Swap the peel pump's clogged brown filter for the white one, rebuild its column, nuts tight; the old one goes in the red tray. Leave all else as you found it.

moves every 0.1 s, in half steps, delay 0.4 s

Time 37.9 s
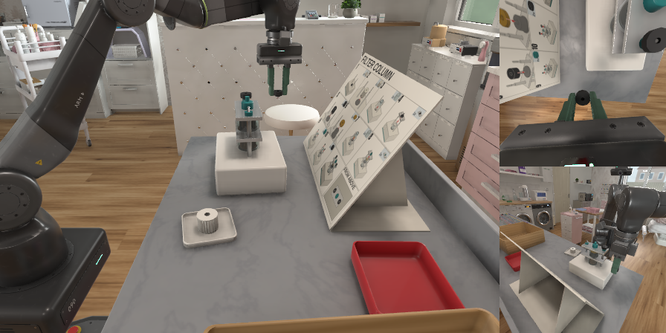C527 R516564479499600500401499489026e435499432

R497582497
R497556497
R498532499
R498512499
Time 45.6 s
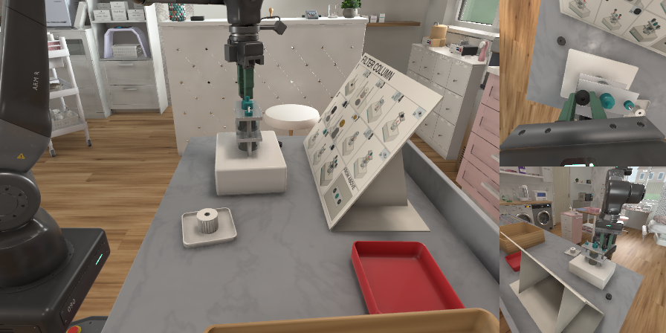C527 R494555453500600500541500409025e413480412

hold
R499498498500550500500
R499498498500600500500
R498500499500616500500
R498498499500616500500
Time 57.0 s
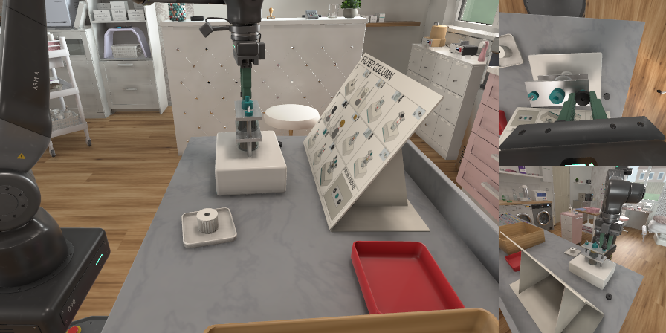C527 R494555453500600500477500597026e413480412

R499498498501384502500
R499498498500384500500
R498498499500384500500
R498498499501382502500
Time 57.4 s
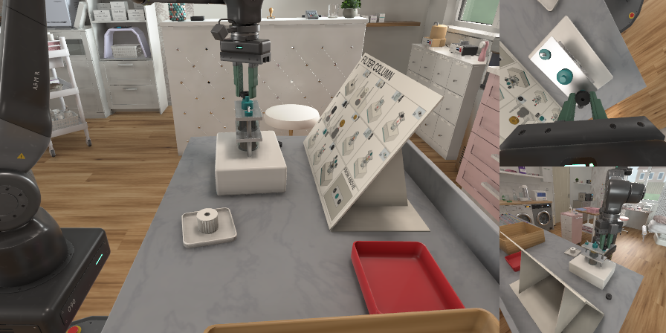C527 R494555453500600500409500542026e413480412

R499498498501382502500
R499498498500384500500
R499498498500384500500
R499498498500384500500
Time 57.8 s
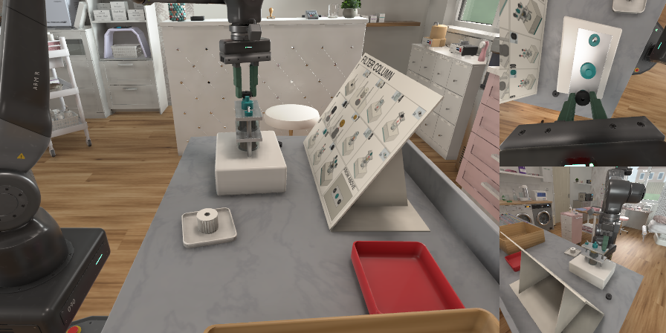C527 R494555453500600500410500456026e413480412

R499498498500384500500
R499498498500392500511
R499498498500432500500
hold
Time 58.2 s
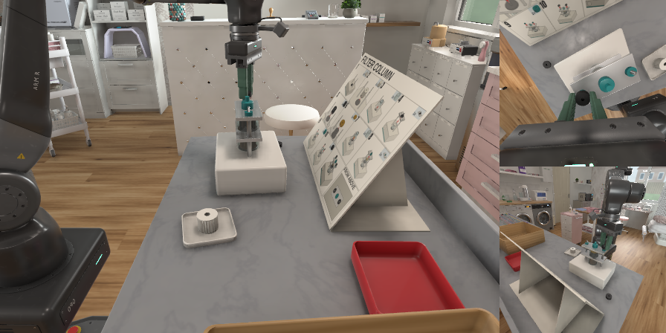C527 R494555453500600500479500402026e413480412

hold
R497498497500500500500
hold
hold
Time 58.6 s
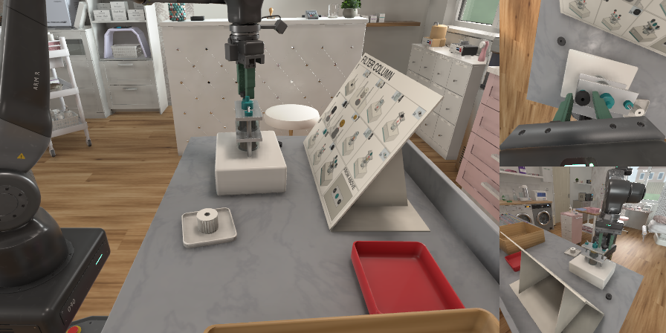C527 R494555453500600500541500409037e413480412

hold
R498498499500550500500
R498498499499600498500
R499500498499616498500
R499500498500616500500
R499498498500616500500
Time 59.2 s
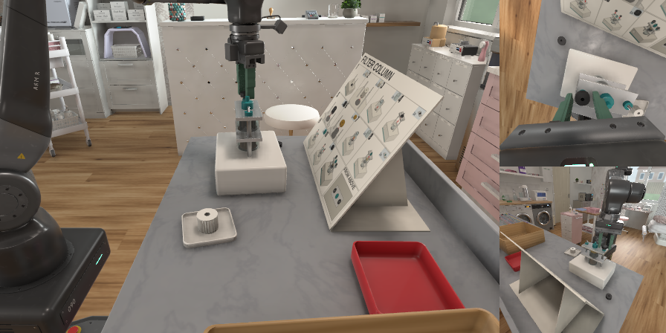C527 R494555453500600499536500407037e413480412

R498498499500616500500
R498498499499616498500
R498498499499616498500
R498498499502616499500
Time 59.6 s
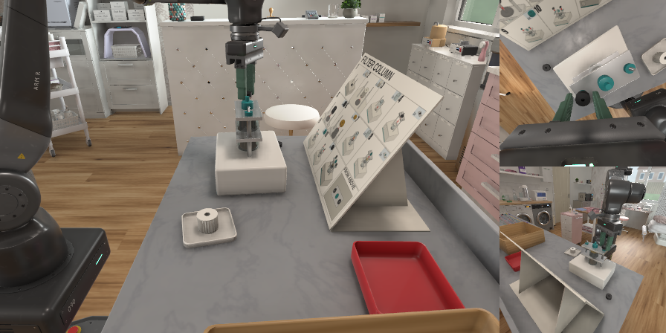C527 R494555453499600499451499413037e413480412

R497498497502618499500
R499498496500618500500
R499498498500616500500
R499500498500616500500
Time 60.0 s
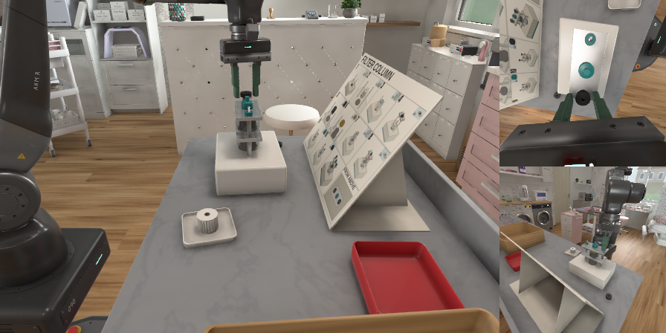C527 R494555454500600500401500484037e413480412

R498498499500616500500
R498498499500616500500
R498498499500616500500
R498498499500616500500
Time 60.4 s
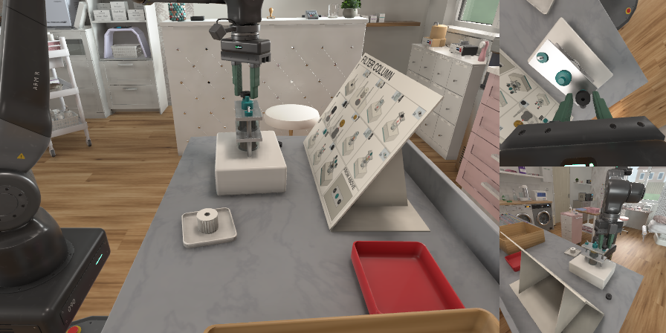C527 R494555453500600500426500567037e413480412

R499498498500616500500
R499498498500618500500
R497498497499618498500
R497498497499616498500
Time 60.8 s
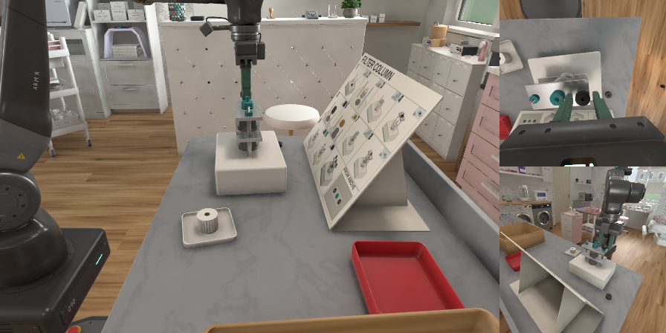C527 R494555453500600500506500600037e413480412

R498498499502616499500
R499500498502616499500
R499498498500616500500
R498498499500616500500
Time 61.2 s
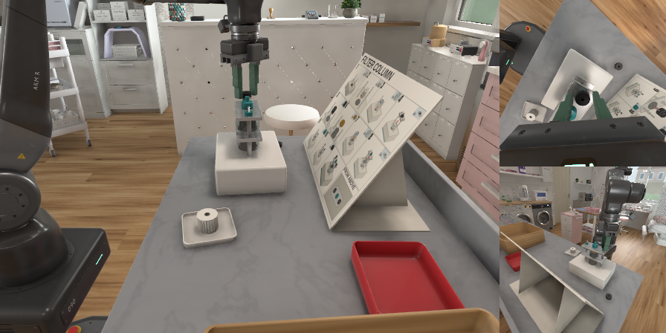C527 R494555453500600499582500557037e413480412

R498498499499608498463
R497498497499568498500
hold
hold
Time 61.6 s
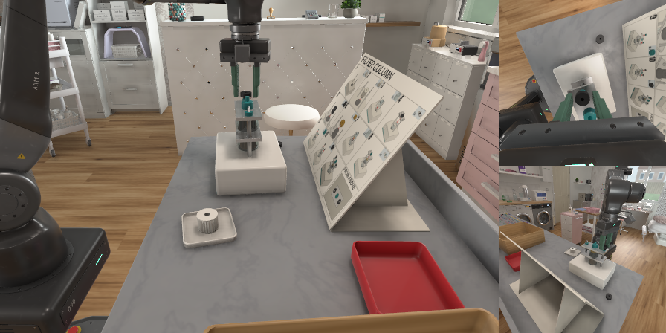C527 R494555453500600500592500461037e413480412

hold
R499498498500500500500
hold
hold
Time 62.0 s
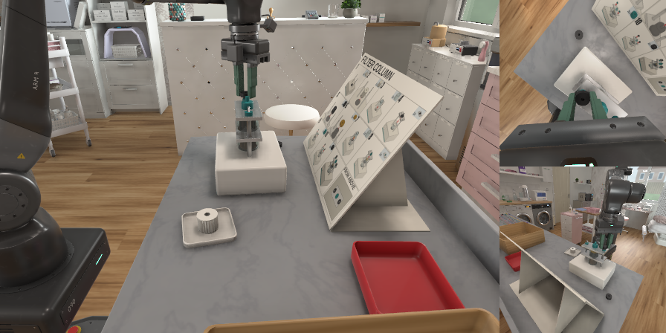C527 R494555453500600500577500436026e413480412

R499498498500450500500
R499498498500400500500
R499498498500384500500
R499498498500384500500
R499498498501384502500
R498498499501384502500
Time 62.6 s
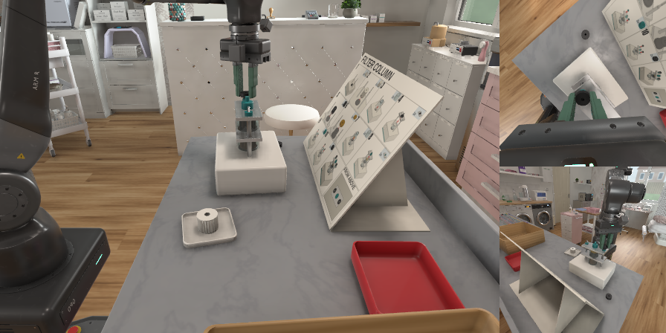C527 R494555453500600500591500458026e413480412

R498498499500384500500
R498498499500382500500
R498498499501382502500
R498498499500384500500
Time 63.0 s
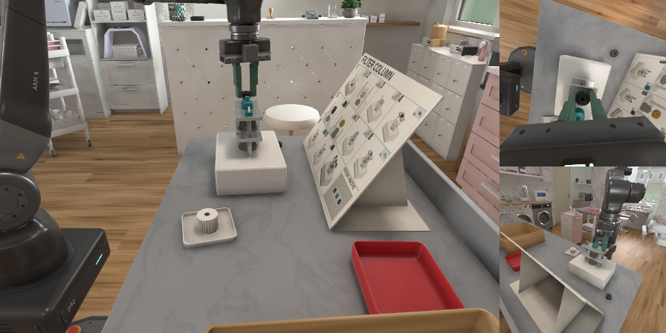C527 R494555453500600500590500544026e413480412

R498498499500384500500
R498498499500384500500
R498498499500384500500
R498498499500382500500
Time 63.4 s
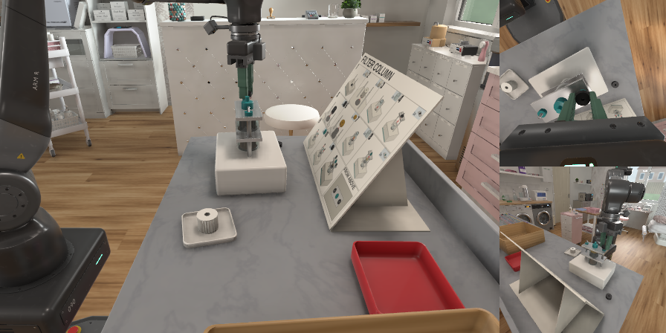C527 R494555453500600501521499598026e413479412

R498498499500382500500
R498498499500384500500
R499498498500384500500
R499498498500384500500
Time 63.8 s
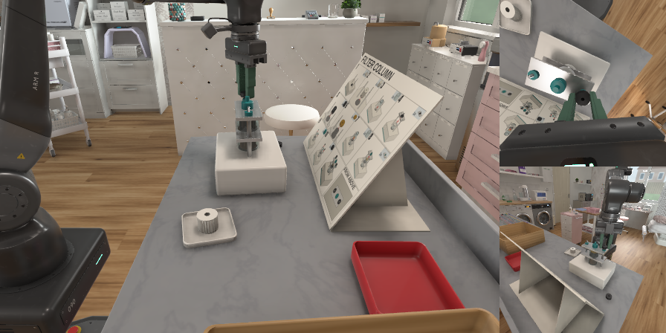C527 R494555453500600501437499578026e413480412

R499498498500384500500
R499498498500382500500
R499498498500382500500
R499498498500384500500
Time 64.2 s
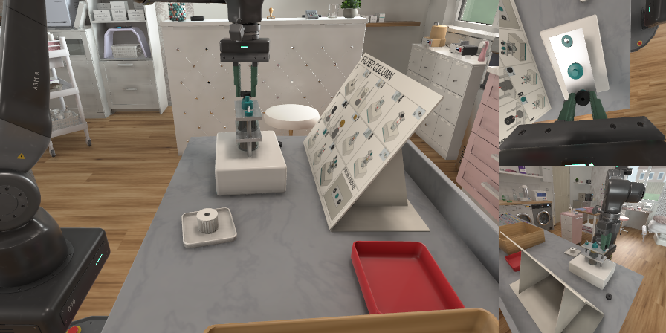C527 R494555453499600500401500488026e413480412

R499498498500384500500
R499498498500384500500
R499498498500384500500
R499498498500392500511
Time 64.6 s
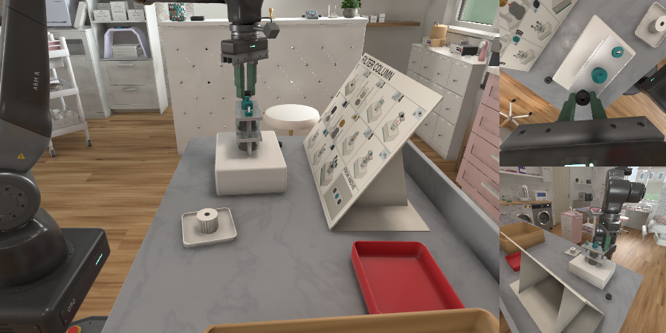C527 R494555453500600500448500415026e413480412

R499498498500432500500
hold
hold
R499498498500500500500
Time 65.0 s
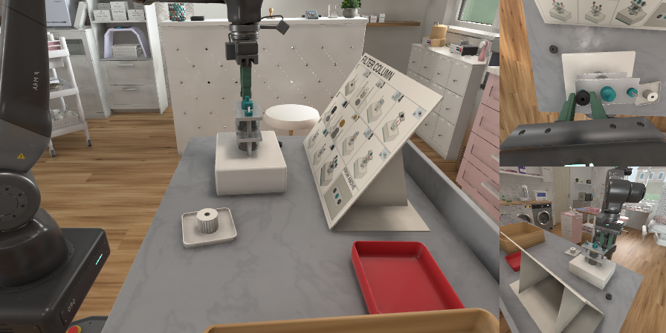C527 R494554453500600500531500405026e413480412

hold
hold
hold
R498500499500550500500
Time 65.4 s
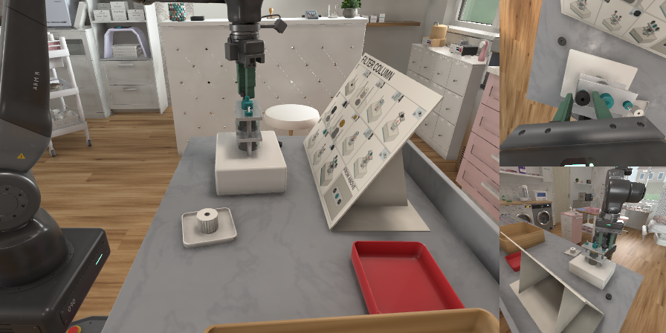C527 R494554453500600500541500409037e413480412

R498500499500600500500
R498498499500616500500
R497498497499616498500
R497498497499616498500
R498498499500616500500
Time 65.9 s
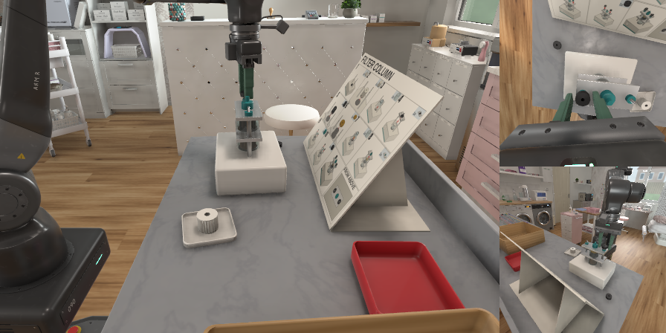C527 R494555453500600500515500401037e413480412

R499498498500616500500
R499498498500616500500
R498498499500616500500
R498498499500618500500
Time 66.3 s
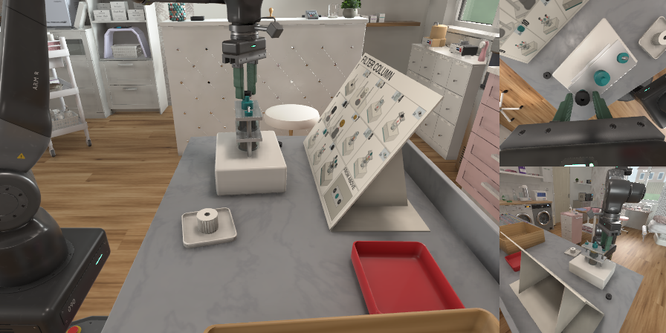C527 R494555453500600500433500426037e413480412

R499498498500618500500
R499498498500616500500
R497500497500616500500
R497500497499616498500
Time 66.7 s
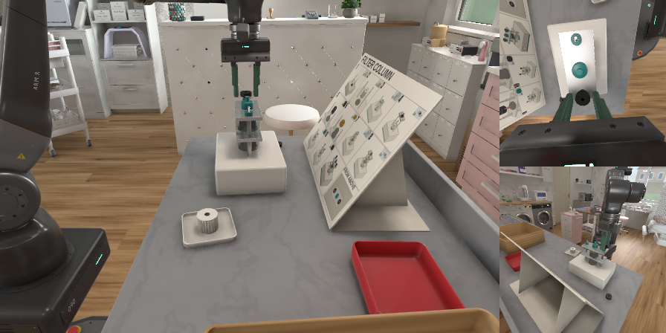C527 R494554453500600500400500506037e413480412

R499498498499616498500
R498498499500616500500
R498498499502616499500
R499498498502616499500
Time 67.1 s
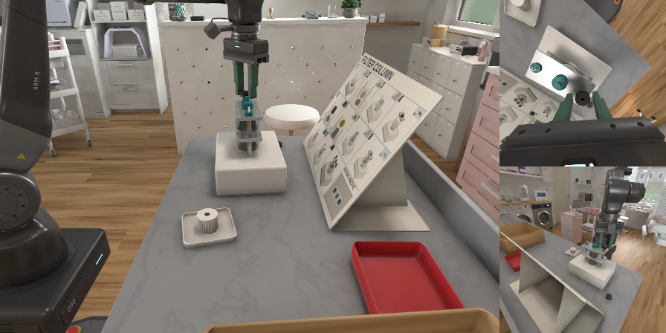C527 R494555453500600500452500588037e413480412

R499498498500618500500
R499498498500618500500
R498498499500616500500
R497498497500616500500
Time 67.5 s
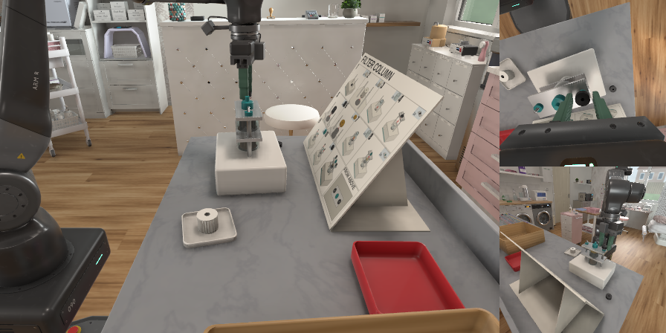C527 R494555453500600500528500596037e413480412

R497498497499616498500
R498498499499616498500
R498498499500616500500
R499500498500608500463
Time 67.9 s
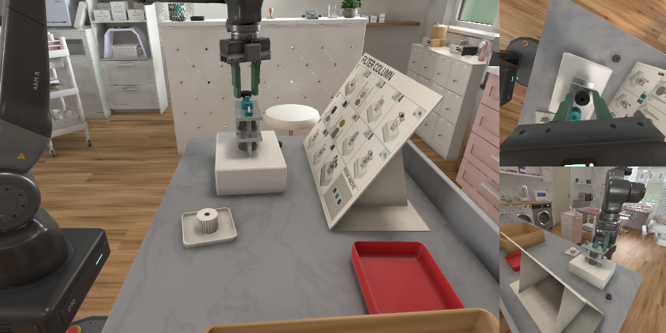C527 R494555453500600500596500527037e413480412

R499498498500568500500
hold
hold
hold
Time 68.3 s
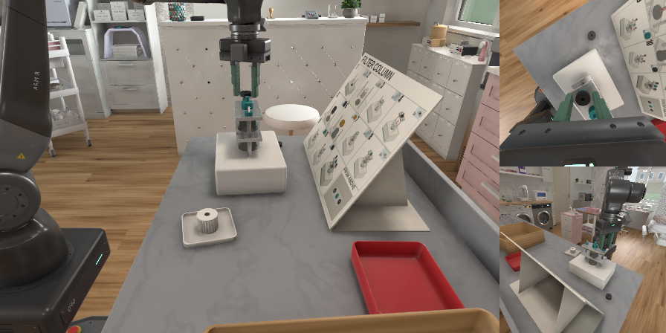C527 R494555453500600500588500452037e413480412

hold
R497498497502450499500
R497498497502400499500
R497498497500386500500
R499498496500384500500
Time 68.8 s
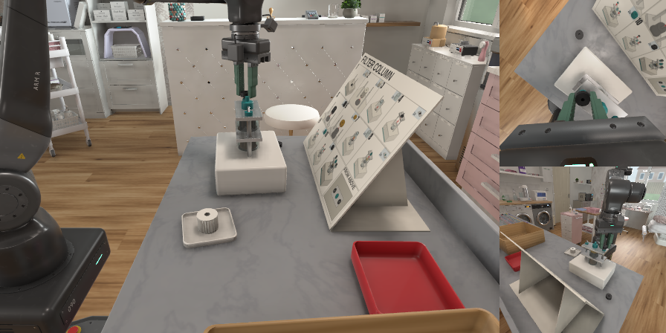C527 R494554453500600500577500436027e413480412

R499498496500382500500
R499498496500382500500
R499498498500384500500
R499498498500384500500
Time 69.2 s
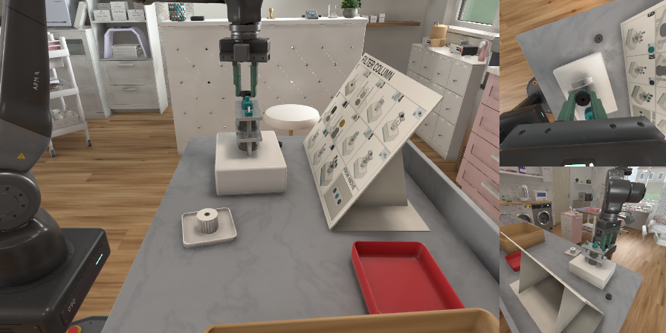C527 R494554454500600500599500490027e413480412

R499498498500384500500
R499498498500384500500
R499498498500384500500
R499498498500382500500
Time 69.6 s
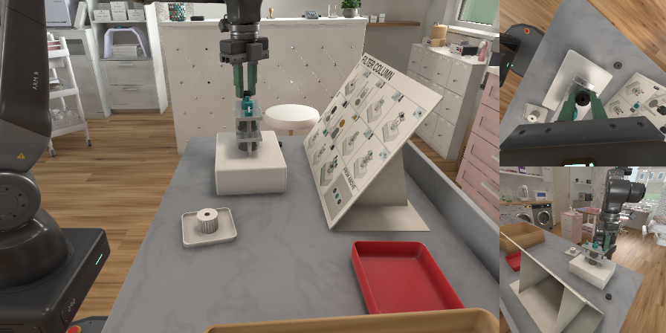C527 R494554453500600500570500572027e413479412

R499498498500382500500
R499498498500384500500
R499498498500384500500
R499498498500384500500
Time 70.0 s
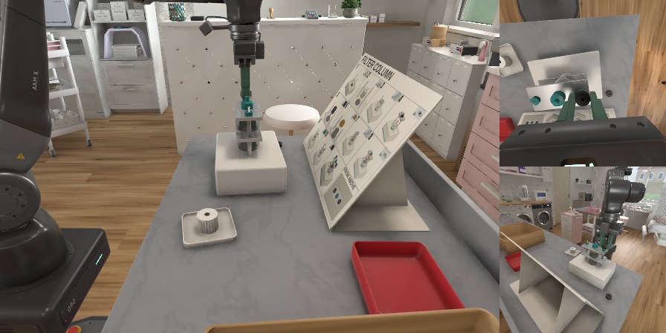C527 R494554453500600500477500597027e413479411

R499498498498384501500
R499498498498382501500
R498498499500382500500
R498498499500384500500
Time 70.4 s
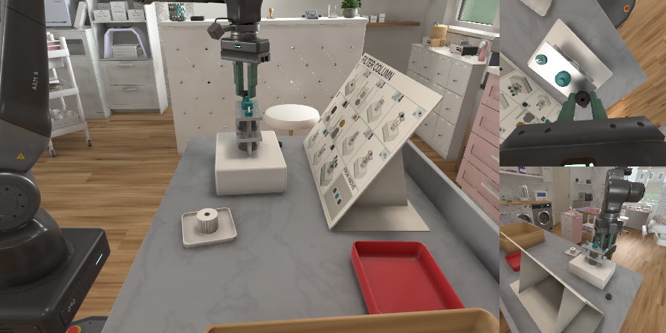C527 R494554453500600501415500552027e413479411

R498498499500384500500
R498498499501384502500
R498498499500384500500
R498498499500384500500
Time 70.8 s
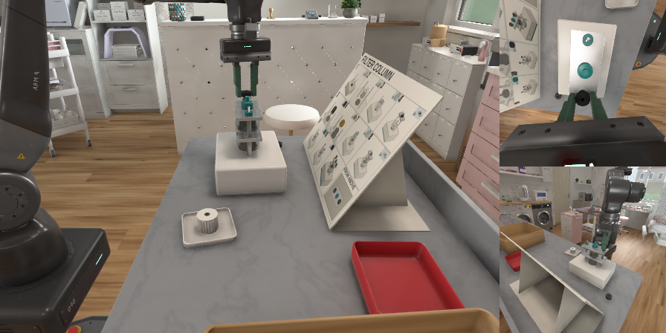C527 R494554453500600500410500456027e413480412

R498498499500382500500
R498498499500390500500
R497496497500434500500
R497494497500478500500
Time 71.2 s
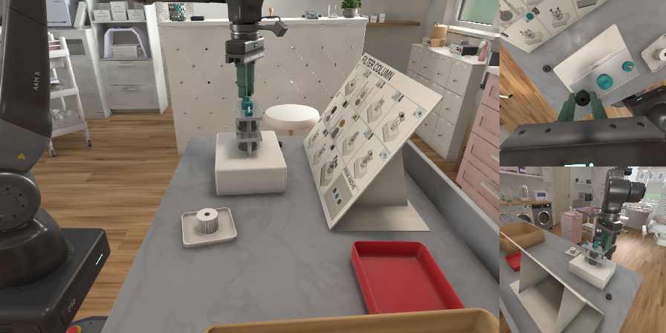C527 R494554453500600500468500405027e413480412

R498494499
hold
hold
hold
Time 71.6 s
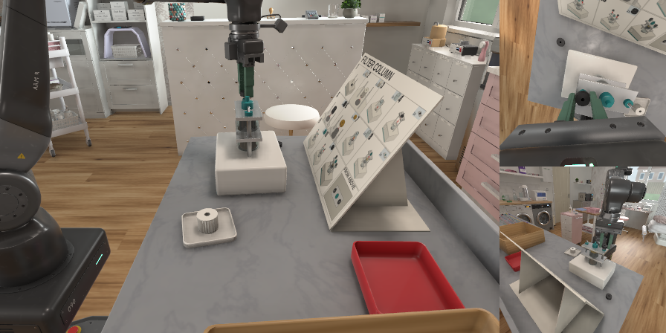C527 R494554453500600499539499408027e413480412

hold
R498478499500502500500
R496460501500508500500
R488462508502526499500
R478474517500546500500
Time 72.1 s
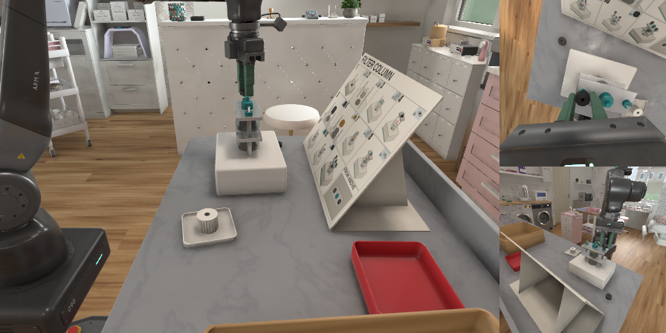C527 R494554453500600499541499409027e413480412

R471484528500568500500
R465494536500584500500
R459498537500590500500
R459498537500594500500
